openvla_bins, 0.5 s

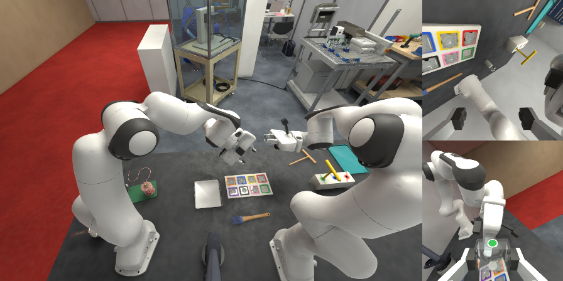R 290 -10 826, -100 -4 4, 5 -39 92, 39. L 197 82 853, 78 62 11, 62 -75 -23, 70. Camera 1730, 0 -65 -76

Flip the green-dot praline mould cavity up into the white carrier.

93 126 129 128 128 128 0 117 71 115 142 151 59 224
